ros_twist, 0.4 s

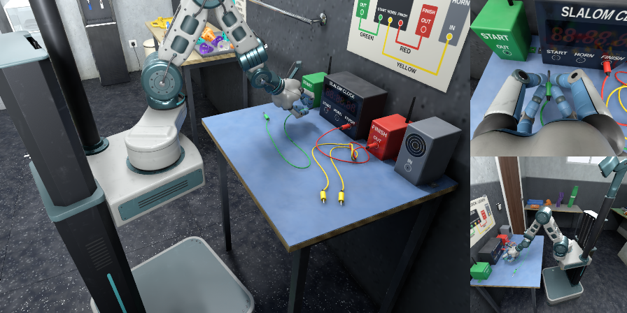R 631 -8 72, 76 -9 -64, -54 -64 -55, 16, tips 0 -17 158, 16 0 157, 0 18 158, -18 0 158. Base. Camera -185 -718 614, 47 66 -58, 80 -60 -4

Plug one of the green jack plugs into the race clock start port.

twist: {linear: {x: 0.060, y: -0.031, z: -0.031}, angular: {x: 0.01, y: -0.01, z: -0.24}}
gripper: {position: 0.001}
thumb: {thumb_x: 0.000, thumb_y: 0.000, thumb_z: 0.000}
index: {index_x: 0.000, index_y: 0.000, index_z: 0.000}
middle: {middle_x: 0.000, middle_y: -0.003, middle_z: -0.002}
ring: {ring_x: 0.002, ring_y: 0.000, ring_z: -0.002}
cmd_vel: {linear: {x: 0.000, y: 0.000}, angular: {z: 0.000}}
